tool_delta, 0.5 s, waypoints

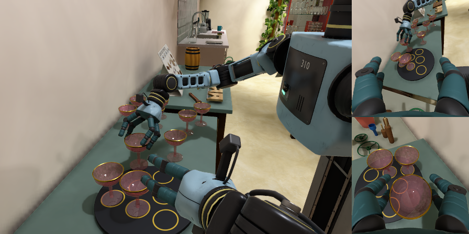R -125 387 656, -42 67 -61, -83 -1 56, 77, tips 19 -47 131, 19 46 131, -19 48 131, -19 -47 131. L 22 270 322, -26 40 88, 92 38 10, 112, tips 19 66 131, 19 -66 131, -19 -66 131, -19 66 131. Base. Camera 544, 1 42 91, 100 -2 0

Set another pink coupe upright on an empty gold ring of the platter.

R518453550515500487501t500500500i500500500m500489500r500510500 L500500500 B500500500
